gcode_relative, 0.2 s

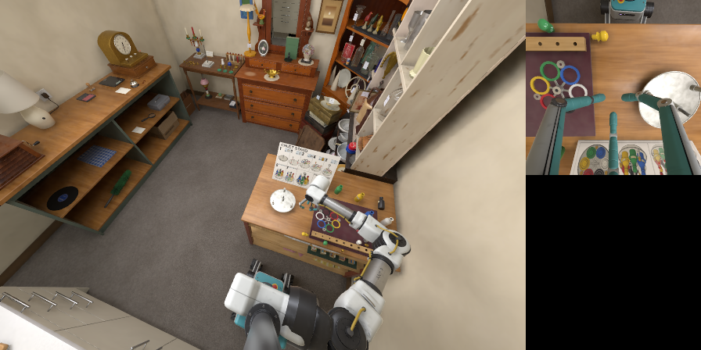R 567 -79 912, 1 1 -100, 45 89 2, 37, tips 0 -25 200, 21 13 199, -22 12 199. Base. Camera 46 21 1971, 51 20 -84, 37 -93 0

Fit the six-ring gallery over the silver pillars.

G91 G1 X1.3 Y-57.6 Z-4.3 A-0.1 B0.2 C-3.9 S36.7
